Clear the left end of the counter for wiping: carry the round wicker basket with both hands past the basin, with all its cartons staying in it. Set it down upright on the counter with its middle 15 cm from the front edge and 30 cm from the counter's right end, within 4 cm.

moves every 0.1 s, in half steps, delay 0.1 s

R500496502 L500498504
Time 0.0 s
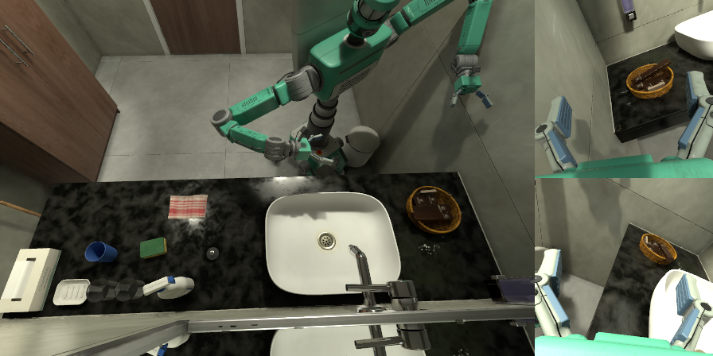C564 R563705385597522513517483403116e455724433 L711690428490514401401509511116e711626545

B503496499
B511486496
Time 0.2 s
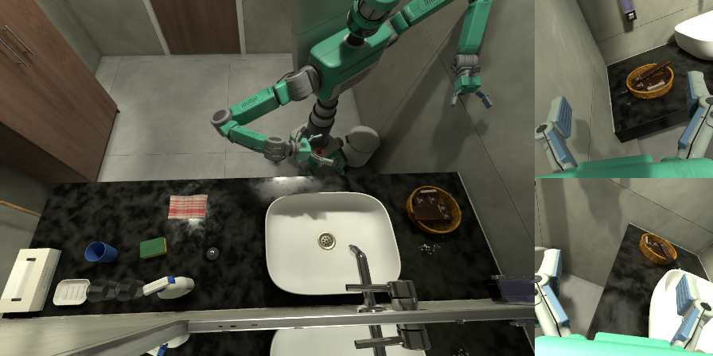C564 R563705385597522513517484403116e455724433 L711690428490514401401509511116e711626545

B521474493
R494504492 B529465490
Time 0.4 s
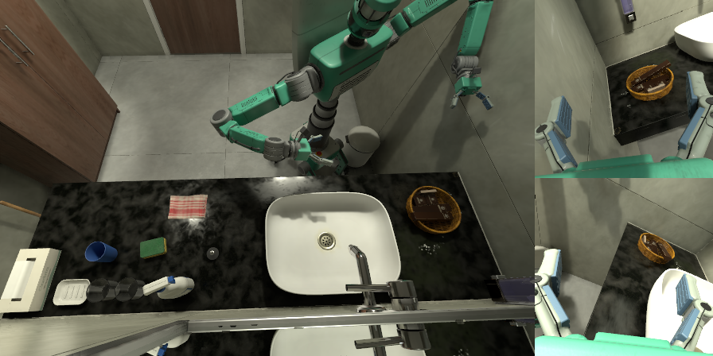C564 R562703382597523512516483403116e454724431 L711690424489513401401508512116e711626541

L488496486 B530462489
B526467491
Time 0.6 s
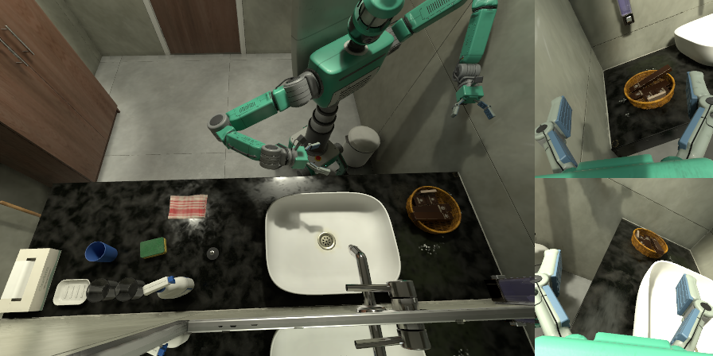C564 R557704371597523511515483402116e451724424 L707691411488514402401508514116e709626529

B519478494
B508492497
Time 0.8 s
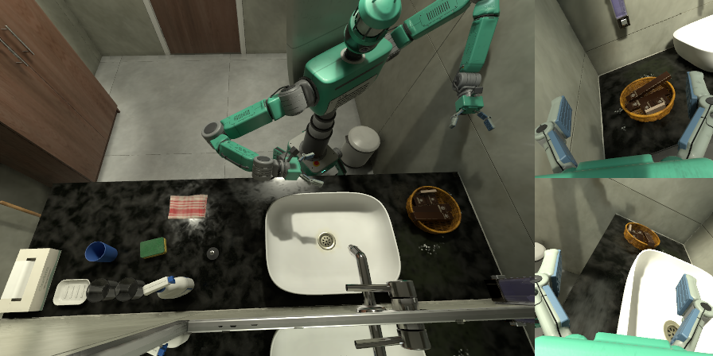C564 R551705361597521510513484402116e447725416 L701690399487515402402509515116e706625518

hold
hold
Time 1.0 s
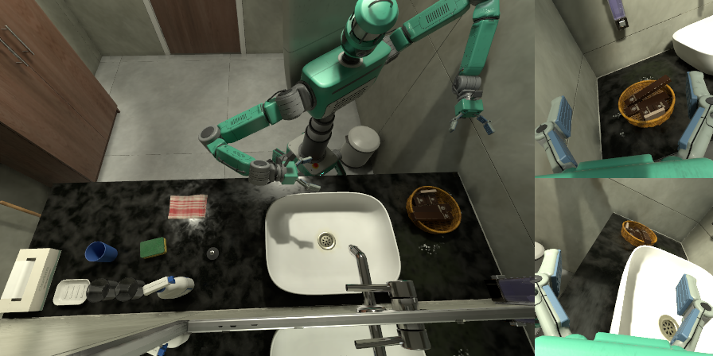C564 R550706359597521510513484402116e446724413 L700690396486515402402509515116e706626514

hold
hold
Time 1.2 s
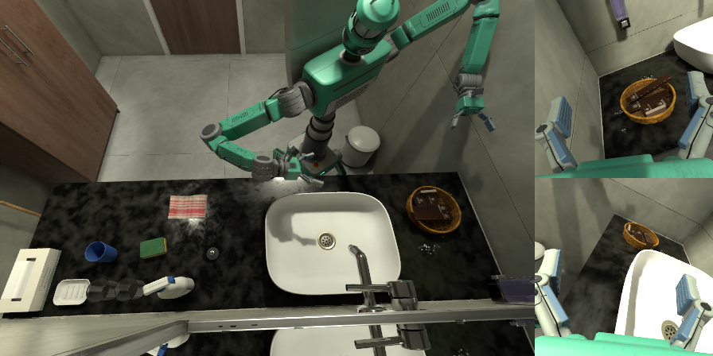C564 R553704363597522510514483402116e446724414 L703690400486514402401508515116e708627516

hold
hold
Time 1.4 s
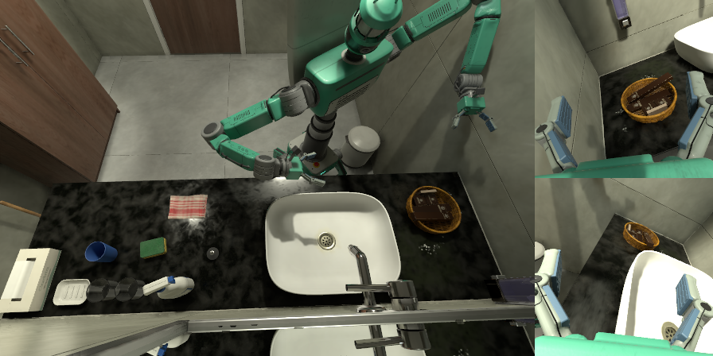C564 R553704362597523510513483402116e446724414 L704691400486514402401508515116e707626516

hold
hold
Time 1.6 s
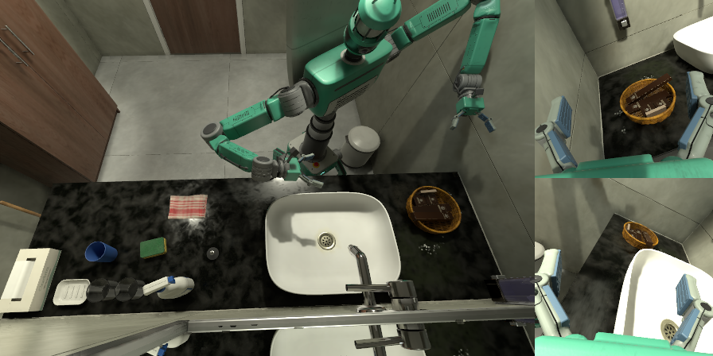C564 R551705361597522509513484402116e446724414 L702690399486514402402509515116e706626515

hold
R516496502498496500460 L504500502502500500460
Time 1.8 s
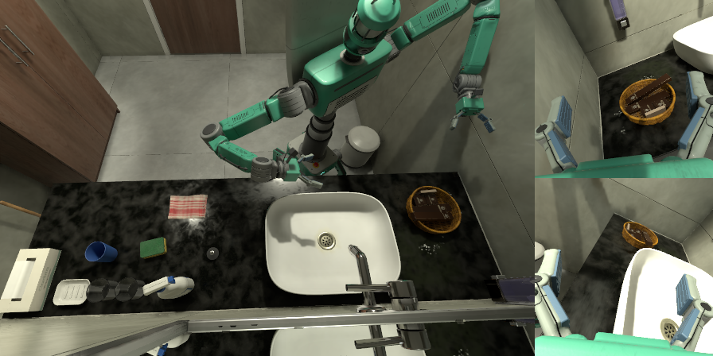C564 R551705361597522510513484402116e446724414 L701690398486514402402509515116e706626515

R532498501496490498460 L502500498508498500460
R558502495496484496460 L502504492514496500460
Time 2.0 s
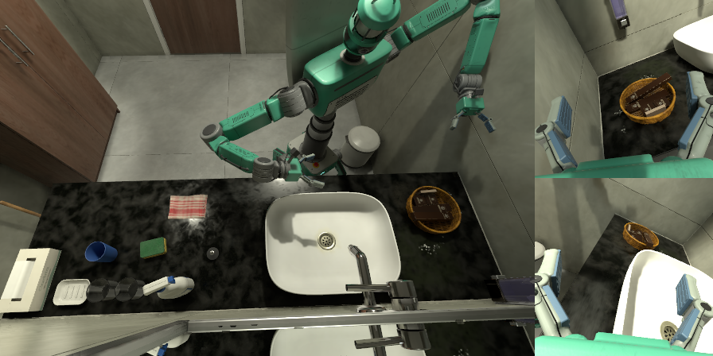C564 R554705361597522512516483403116e446724413 L702691398487516402401509515116e706626515

R580506491496480494500 L504506488520494500500
R598506490496482496500 L504508484526492502460
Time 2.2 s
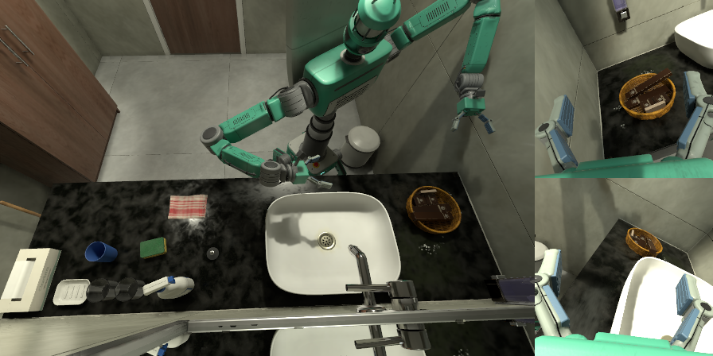C564 R561705360596520518522481404111e447721406 L702691397488522403401508514104e704624514

R608506488498488498460 L504510482528492503460
R612506488502496500460 L506510482528492501460
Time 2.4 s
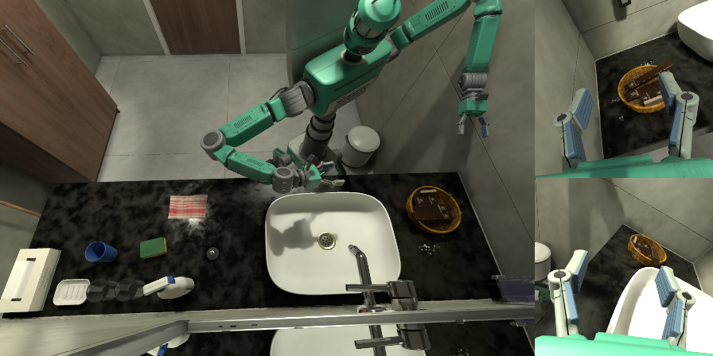C564 R572706359595519525528480406070e451713395 L703693395491531406401505511076e702622512

R612510488504506504466 L506512482528492501460
R610510488508514508500 L504514482528492501460
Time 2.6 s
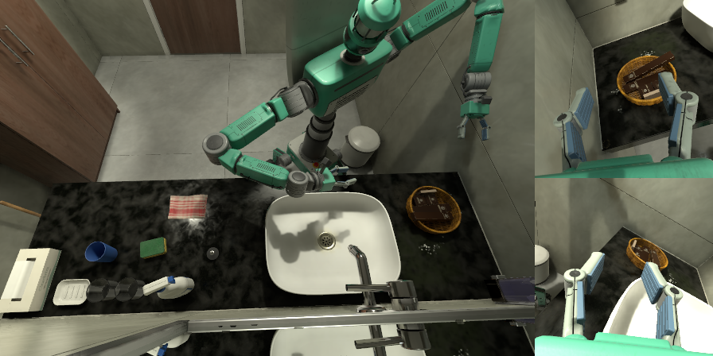C564 R584708357595519526529481406034e456702384 L703694392494541409400504509069e700621510

R610512486514522510500 L504512482528492501470
R612514484516530512500 L506510480528492501500
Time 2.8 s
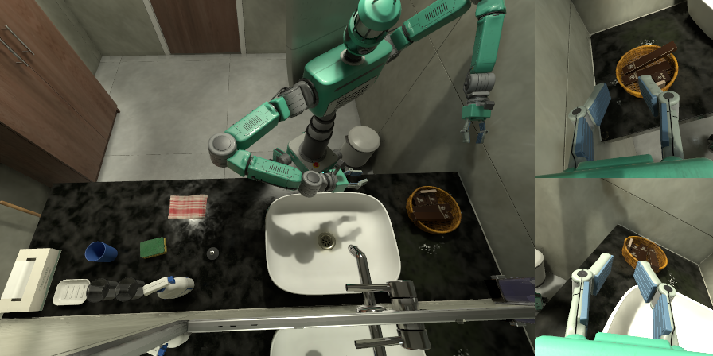C564 R596709355595522521524486404029e463689375 L704696390496551414400503506031e700622508

R608516486518538516500 L508514480528492501500
R600516488522542516500 L508516478528490501500
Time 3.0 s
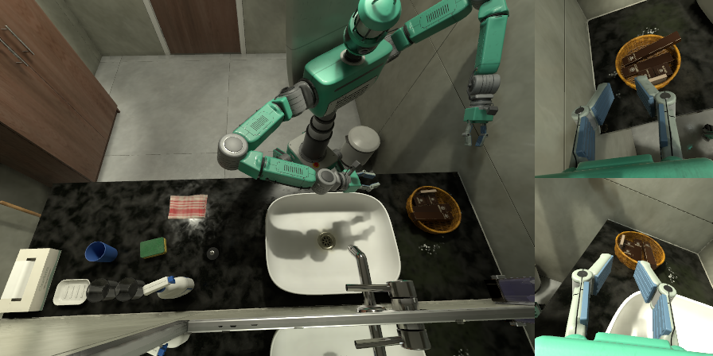C564 R609711353596526511514493401029e473680367 L704697387499560420400502503029e703624507

R592514490524546516500 L506514478526490500500
R580514489524546516500 L502514476526490498500
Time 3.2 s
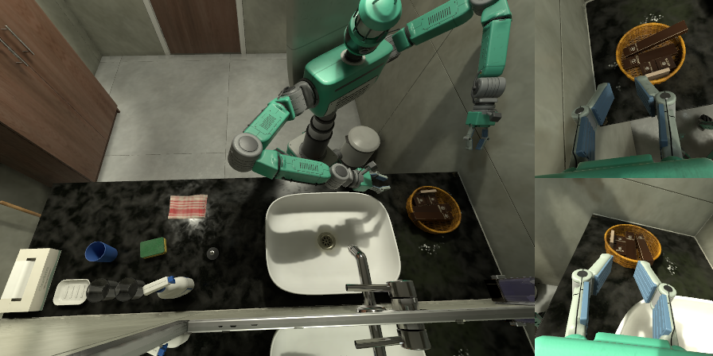C564 R619714352595532499498502400029e485672361 L706700384501568427400502500029e705627503

R572512491522546518500 L504518474528490499500
R566512491522546518500 L505520470528490501500
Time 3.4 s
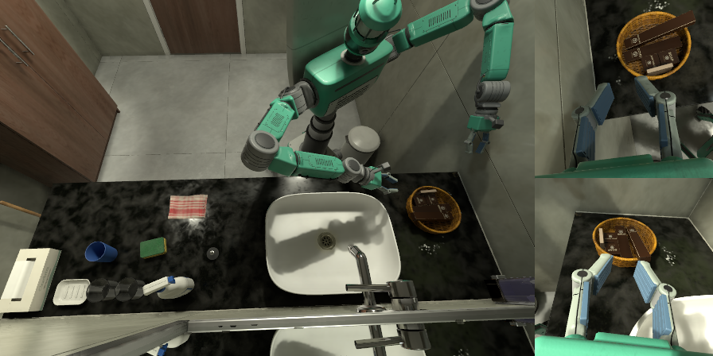C564 R628716350591539486481510402029e497664358 L706702381504575434400502496029e705628498

R564514493522546516500 L509522468526488500500
R558514495522546516500 L509526466524488498500
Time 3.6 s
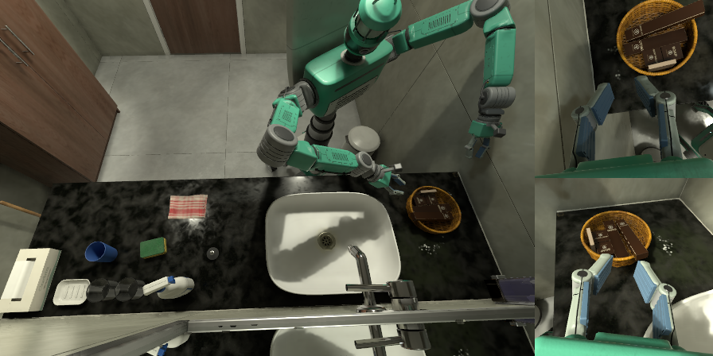C564 R635717349585547475464516408029e510655358 L707704377506582443400503492029e704631491

R554514495522546516500 L507528462524488498500
R550514495522546516500 L507532460522486500500
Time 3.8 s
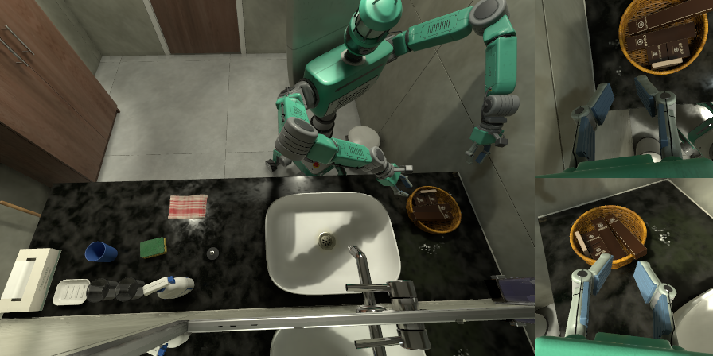C564 R641719348576554465448521417029e524648359 L708708373509587452401504488029e702633483

R548516495522546516500 L509536456520486502500
R544518495522546516500 L509538456514486502500
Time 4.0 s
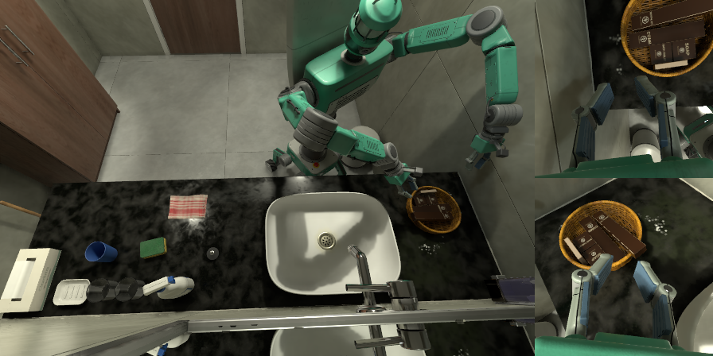C564 R647722347566562457433523430029e537642363 L708712368511591460402504483029e700637474

R540518497522544516500 L509540458508488502500
R536520499522544514500 L509542462502490502500
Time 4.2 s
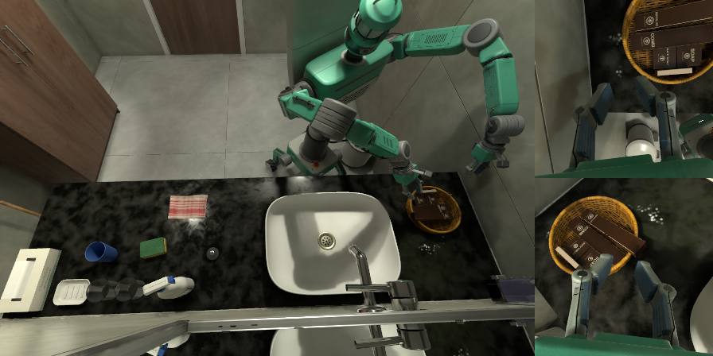C564 R652724346554569452420524444029e550638369 L710716363512593465402504478029e698642466

R534524499522546514500 L507544464498490502500
R530528499522546516500 L507548468492490504500
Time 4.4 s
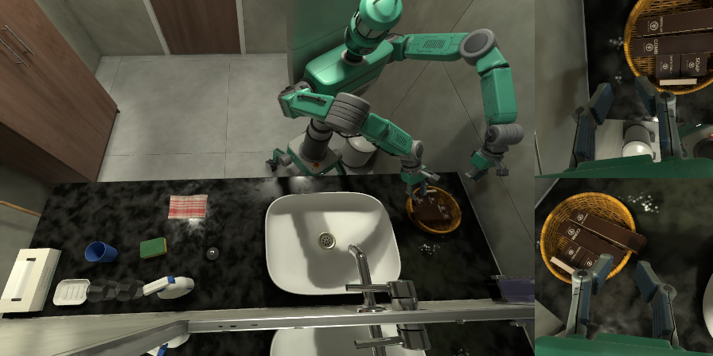C564 R656727345542576450411523461029e560638373 L711721359512594467403503475029e696648461

R524528500522544514500 L505550472486492504500e500536476
R516526502520538512500 L502544482484494504500
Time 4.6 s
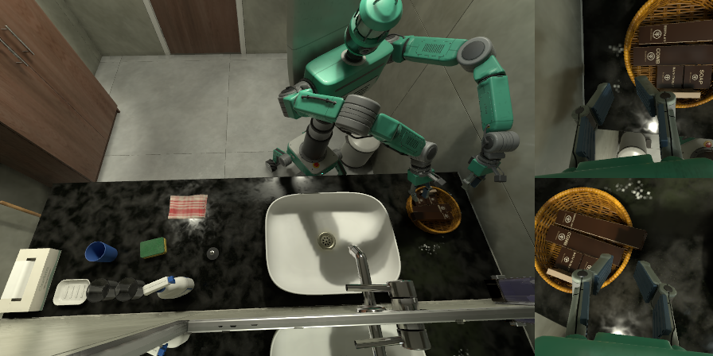C564 R659730345528582451404520479029e568641375 L711727355511593464404501471029e696652457

R506522502516530510500 L498536490484496504500
R502516502512522506500 L500524496486498504500
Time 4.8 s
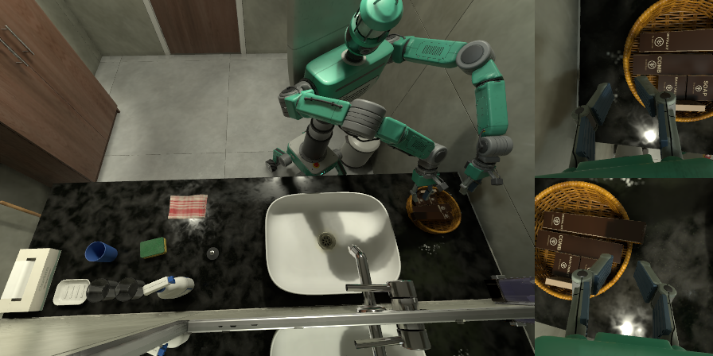C564 R661733345518587454402516493029e574646375 L712732353511591459405498469029e696655456

R500508502506514504500 L500514500492498502500
R498502502502506502500 L498504502
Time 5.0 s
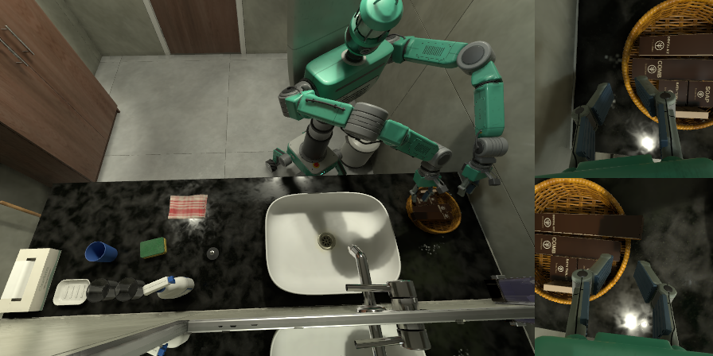C564 R661735345512589456401514501029e577649375 L712735352510589455405495469029e698656456

R498498502 L496498502498500500500
L496496502
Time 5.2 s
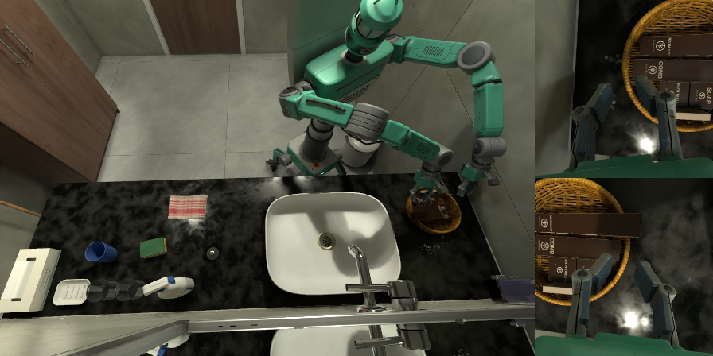C564 R661735345511589457401514503029e579650376 L712736352510588454405495468029e698656456

hold
hold
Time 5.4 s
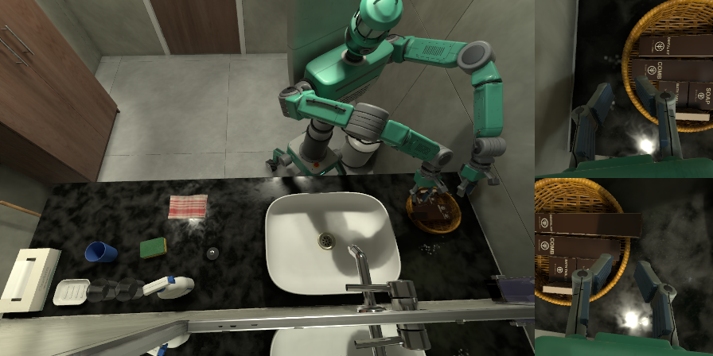C564 R661735345511589457401514503029e579650375 L712736353510588454405494469029e698656457

hold
R496496500 L496496502
R494494500 L496494502
R494494500 L496494502
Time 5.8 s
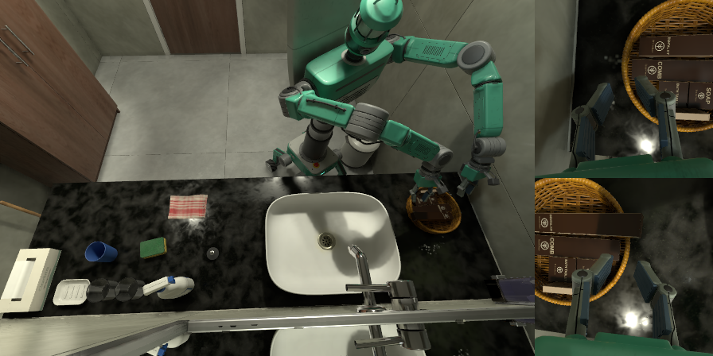C564 R661735345511589457401514503029e578650375 L712736353510588454405494469029e698655457

L496494502
hold
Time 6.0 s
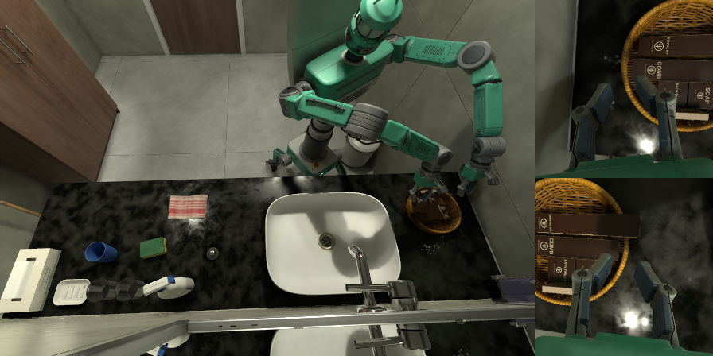C564 R661735345511589457401514503029e578649375 L712735353510588454405494469029e698655457

hold
R500520492 L500520492
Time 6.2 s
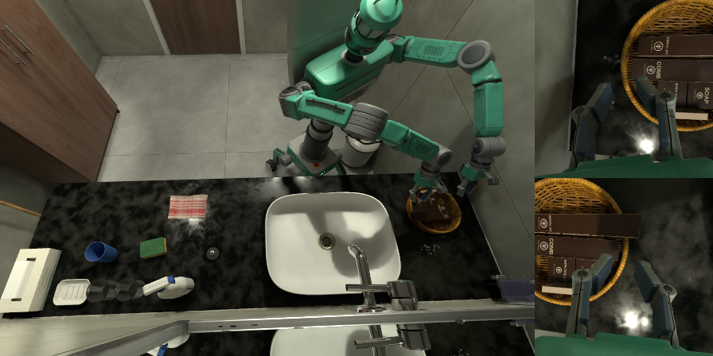C564 R661735345511589457401514503029e578649375 L711735353510588454405494469029e698655457

R502546484 L502544482
R504566482 L502566480
